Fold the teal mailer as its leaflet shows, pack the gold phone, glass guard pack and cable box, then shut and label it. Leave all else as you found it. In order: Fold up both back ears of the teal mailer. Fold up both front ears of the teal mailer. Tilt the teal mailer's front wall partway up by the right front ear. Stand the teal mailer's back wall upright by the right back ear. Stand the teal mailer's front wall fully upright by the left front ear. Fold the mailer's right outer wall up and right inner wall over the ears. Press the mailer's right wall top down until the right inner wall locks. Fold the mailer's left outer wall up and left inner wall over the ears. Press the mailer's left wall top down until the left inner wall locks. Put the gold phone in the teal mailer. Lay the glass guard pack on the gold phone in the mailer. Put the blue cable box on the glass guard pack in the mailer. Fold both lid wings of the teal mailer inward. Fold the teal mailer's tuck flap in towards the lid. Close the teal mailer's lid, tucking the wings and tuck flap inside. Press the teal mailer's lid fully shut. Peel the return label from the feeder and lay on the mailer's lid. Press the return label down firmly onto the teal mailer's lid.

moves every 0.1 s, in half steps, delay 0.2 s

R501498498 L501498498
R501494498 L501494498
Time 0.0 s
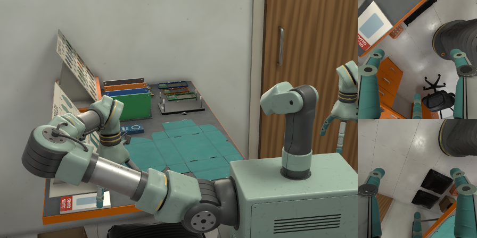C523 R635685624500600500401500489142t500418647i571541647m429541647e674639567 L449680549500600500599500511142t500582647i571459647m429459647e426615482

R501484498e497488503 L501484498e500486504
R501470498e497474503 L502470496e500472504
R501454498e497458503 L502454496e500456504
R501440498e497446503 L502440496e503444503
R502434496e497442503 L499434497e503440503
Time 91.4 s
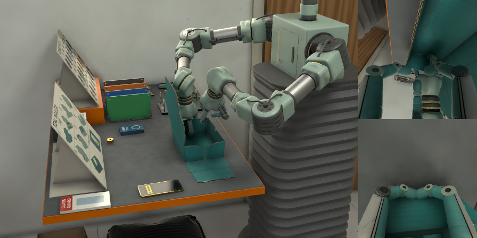C523 R504716711507599509595496470005t500491629i506501628m486510631e511632770 L522687687485585550451537422028t500524632i519489631m482489632e565650599

L492490444t500503502i506497504m493496504
L498496479494496495500
Li506497503
Lt500501501
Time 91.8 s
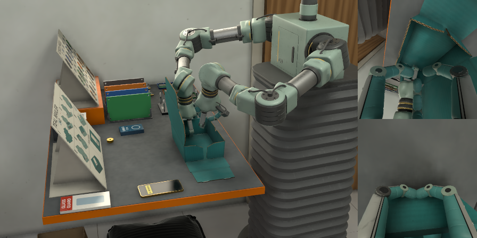C523 R504716711507599509595496470005t500491629i506501628m486510631e511632770 L519685671491592537466532412023t500522631i516491631m484491631e566639594

hold
L502498496511482494500t500497500i498501499m502501499
L499498487534452482500t500494498i494503497m506503497
L499504478555426470500t500498499i498501499m502501499
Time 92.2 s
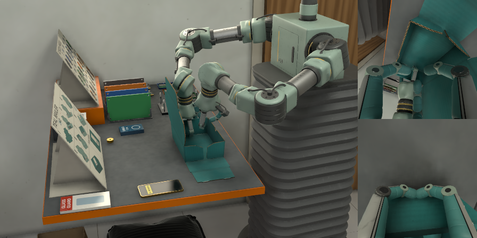C523 R504716711507599509595496470005t500491629i506501628m486510631e511632770 L519685671492593537467533411029t500523633i520489632m480489632e566639593

L495510472567412458500t500496498i494503497m505503497
L496516470571410449500t500502501i502499502m498499502
L493516471573414441500
L495516472576420433500
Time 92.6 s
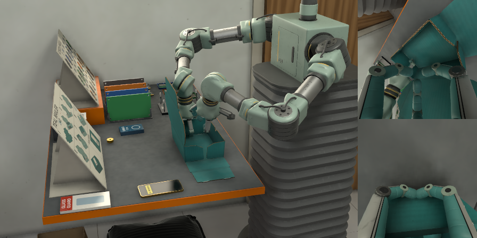C523 R504716711507599509595497470005t500491629i506501628m486510631e511632770 L519686668488578561515563424019t500518631i515491630m485491630e579653588

L493514471577428427500
L495516472579436422500
L494518473579444417500
L496518480567458429500
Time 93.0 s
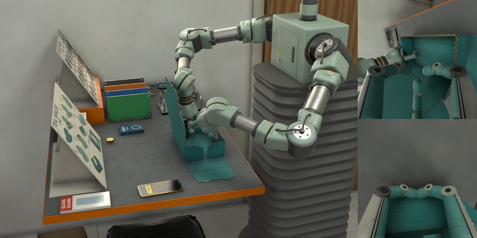C523 R504716711507599509595496470005t500491629i506501628m486510631e511632770 L517688664482552583566569471025t500521632i518490633m482489632e592667588

L499512488545476454500
hold
hold
hold
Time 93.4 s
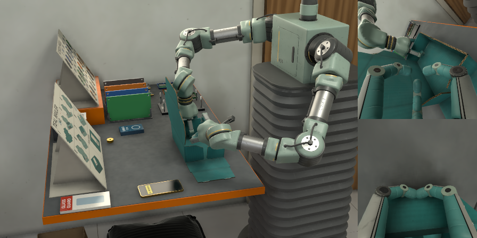C523 R504716711507599509595496470005t500491629i506501628m486510631e511632770 L517690661479531593588548504025t500521632i518490633m482489632e598675592

hold
L503510499
L503522497
L503528497500498500500
L503524499
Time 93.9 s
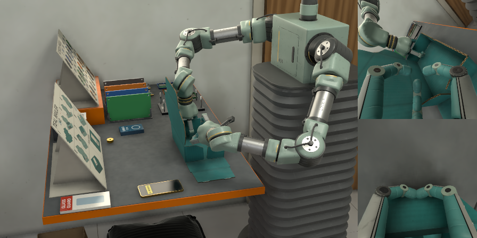C523 R504716711507599509595496470005t500491629i506501628m486510631e511632770 L517690661479531593588548504025t500521632i518490633m482489632e598676592

L502516501t500496498i495503497m505503497
L502510501t500496500i497502500m503502500
L502510501t500497499i496502498m503503498
L502512501t500491495i487507491m512508492
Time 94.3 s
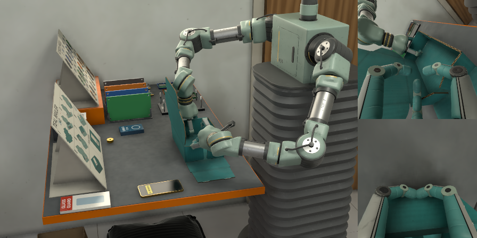C523 R504716711507599509595496470005t500491629i506501628m486510631e511632770 L517694661478530593588548505021t500519631i516491631m484490631e599677593

L502514501t500484489i479512481m520513482
L502516501t500483489i479512481m520513481
L501514498t500488494i483509488m516509487
L501516498t500488493i482509487m516510486
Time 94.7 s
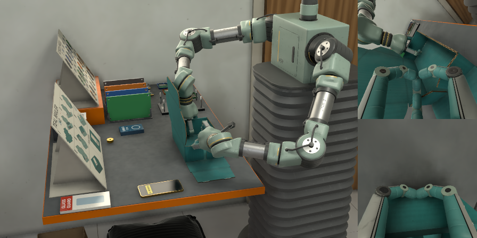C523 R504716711507599509595497470005t500491629i506501628m486510631e511632770 L517695661478530593588548505000t500509626i507497625m494496626e599677593

L501516498t500487492i481510485m517510484
R505508502504500500500 L500518500t500486490i480511482m518511482
R505504502510498502500 Lt500485489i479511481m519512481
R506500501516498507500 Li478511480
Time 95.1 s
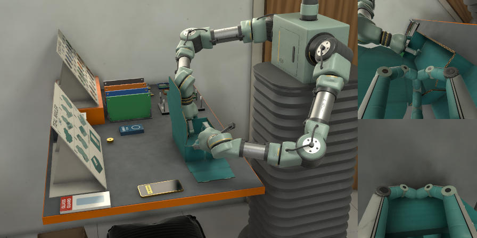C523 R504716711506599509595497470005t500491629i506501628m486510631e511632770 L517696661478531593588548505000t500507629i507497628m495496629e599677593

R506498501522498510500 Lt500484488i478512479m520513479
R504500500524498511500 Lt500484487i477512478m520513478
R503510497518498508500
R504520495 Lt500483486i476513477m521513477
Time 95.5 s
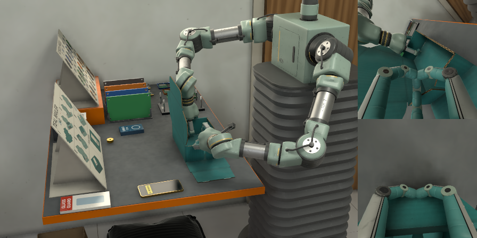C523 R504716711504599515595501470005t500491629i506501629m486510632e510630766 L517696661478531593588548505000t500506630i507497630m496496630e599677593

R504524495
Lm521514476
R503522497 Lt500483485i476513476m522514476
Lm522514475
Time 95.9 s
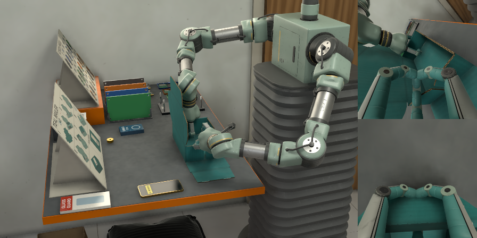C523 R504716711500598521595507470006t500491629i506500629m485510631e510630762 L517696661478531592588548504000t500505631i507497631m496496631e599677593

hold
Lm522515475
L499502497t500486487i479512479m519513479
L501482498t500500496i494503492m504504492
L516458514494506513500t500520501i514492500m484493500
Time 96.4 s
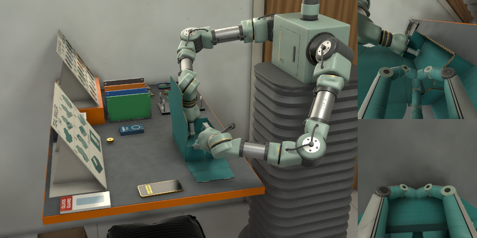C523 R504716711500598521595507470006t500491629i506500629m485510630e510630762 L517696661478531593588548504000t500505631i507497631m496496631e598677593

L543434546484514541500t500525503i521487502m477488502
Ri482493482m525484480 L570424578472520562500t500522504
L592430603466524575500
L594444619461530581500
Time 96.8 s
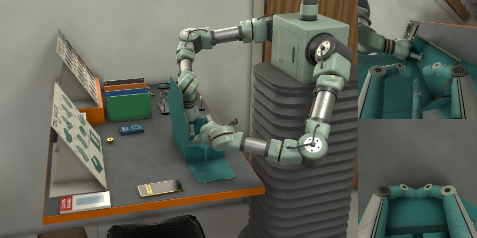C523 R504716709500598521595506471005t500491629i506500629m486510630e510630761 L522689666478535591579561496038t500528633i523487632m477487632e601676590

L580464630457536590500
L548484638451544599500t500500499
L509506640446550605500
L476522641442556605500t500500499
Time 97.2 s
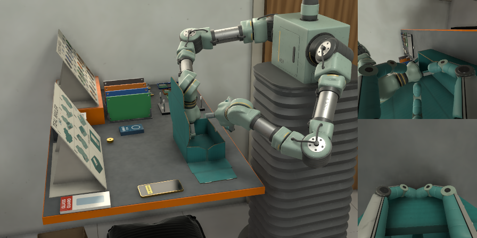C523 R505716709500598520596506471005t500491629i506501629m486510631e510630761 L535682686475545586538586466048t500532634i527484633m473484633e600675590

L457530645440560605500
L457534641439562602500
L465538627438566599500e368454594
Re500506485 L479532596446556581500
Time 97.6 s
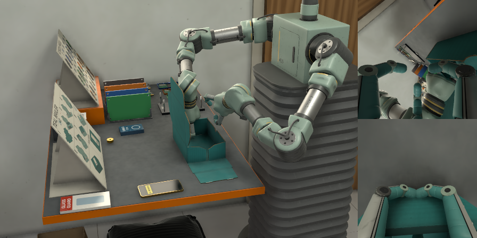C523 R504716709500598520596506471005t500491629i506501629m486510631e510630761 L530687709472556578472573437048t500532633i527484633m473484633e579674604

L489520554464536552500
L496508523
hold
hold
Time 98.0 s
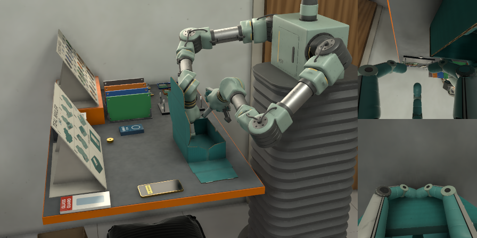C523 R504716709500598520596506471005t500491629i506501629m486511631e510629761 L527692721469564570435540435048t500532633i527484633m473484633e565667613

hold
hold
hold
hold
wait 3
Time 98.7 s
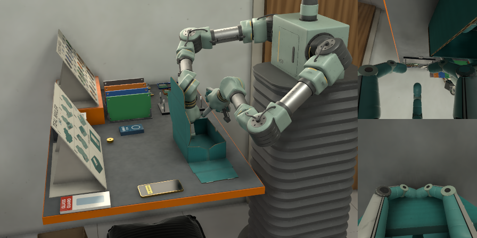C523 R504716709500598520596506471005t500492629i506501629m486511631e510629761 L527692721468564570435539435048t500532633i527484633m473484633e565667614

hold
hold
hold
hold
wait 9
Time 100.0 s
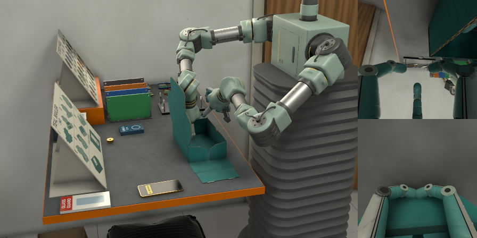C523 R504716709500598520596506471005t500492629i506501629m486511631e510629761 L527692721468564570435539435048t500532633i527484633m473484633e565667614

hold
hold
hold
hold
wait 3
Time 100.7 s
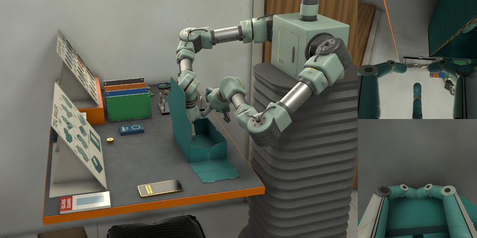C523 R504716709500598520596506471005t500492629i506501629m486511631e510629761 L527692721468564570435539435048t500532633i527484633m473484633e565667614

hold
hold
hold
hold
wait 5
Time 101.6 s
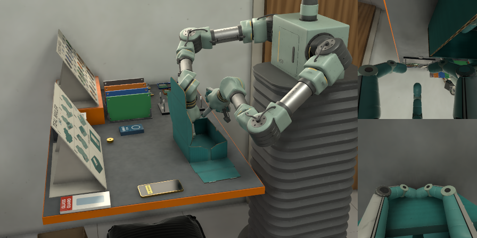C523 R504716709500598520596506471005t500492629i506501629m486511631e510629761 L527692721468564570435539435048t500532633i527484633m473484633e565667614

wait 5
L500500500
L501506498500496500500
L501514494500494500500
L501520494500494500500
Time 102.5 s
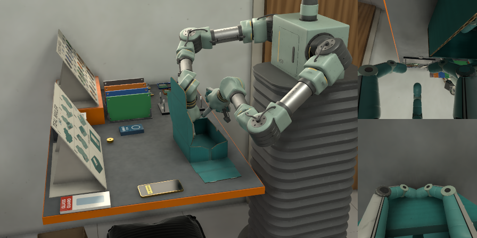C523 R504716709500598520596506471005t500492629i506501629m486511631e510629761 L527692721468564570435539435048t500532633i527484633m473484633e565667614

L500520496
L500522500
L500524500
L500530500
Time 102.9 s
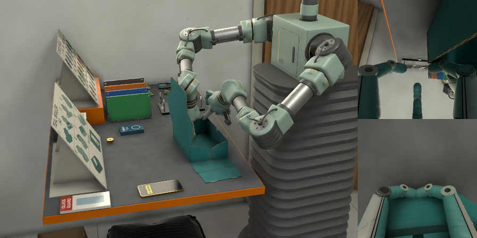C523 R504716709500598520596506471005t500492629i506501629m486511631e510629761 L527695720466564569437539433046t500530632i527484633m473484633e568670613

L502534501
L501530503t500507505
Rt500514489m524482478 Lt500509507
Rm523482478 L499518506502500496500t500512508
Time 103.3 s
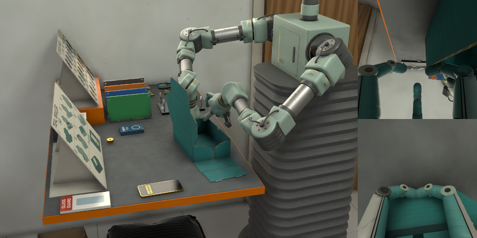C523 R504716709500598520596506471005t500491629i506500629m487512631e510629761 L527697719465564569436538433043t500525627i527484633m473484633e569671613

Ri482493481 Lt500514509
Lt500515510
Lt500517510
Lt500518510
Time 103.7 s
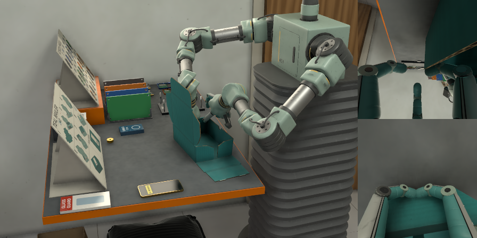C523 R504716709500598520596505472006t500491629i506500629m487512631e510630761 L527697719465563569436538433043t500525628i527484633m473484633e569672613

Lt500519510
Lt500519510
Lt500520510
L496502505
L496470505t500521510e483478499
L497450481496496489500t500503506i496502500m504502500e474454484
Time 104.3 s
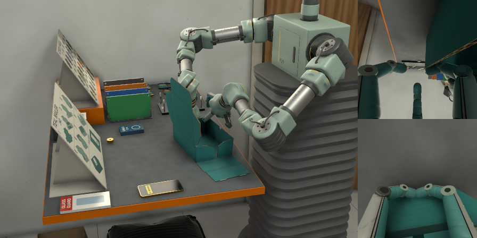C523 R504716709500598520596505472006t500491629i506500629m487512631e510630761 L527697719465563569436538433044t500527629i527484633m473484633e569672613

L497446437488488477500t500497502e478430457
L506458395482484466500t500492497i496502500m505503500e490418434
L511474369476480461500t500494497i496503500m505503500
L509480359474476460500t500496498i497502499m503502499
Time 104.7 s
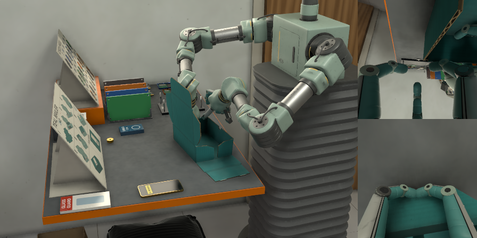C523 R504716709501598520596505472006t500492629i506500629m487512631e510629761 L527692716467567567440539430044t500532636i525486633m475485633e566666611

L500476358472474461500t500490495i489507494m511506493
L493472359470472460500t500497499i496502498m504502498
L484470359467470461500t500493496i489506494m511506494
L484474383471474467500t500503502i504498503m496498503
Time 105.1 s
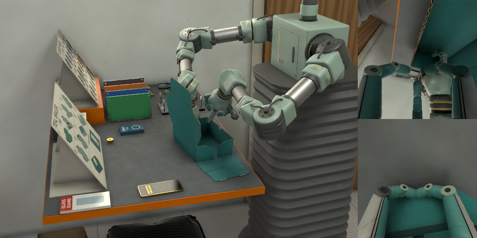C523 R504716709500598520596505472006t500491629i506500629m487512631e510629762 L528688691477583550462540417024t500521630i517490630m483490630e568650596

L490482425m495497504
L497492468492492490500t500504503
Li503498502
hold
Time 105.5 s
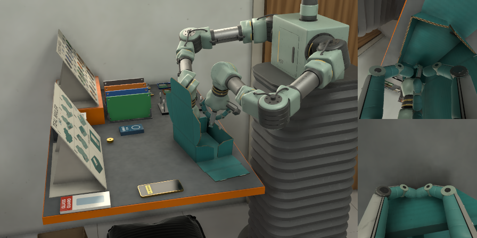C523 R504716709500598520596505472006t500491629i506500629m487512631e510629762 L526685674485592536478533408024t500522631i517491631m484490631e569641592

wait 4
L500500500
hold
hold
hold
L499498493523468493500t500501500i501499500m499499500
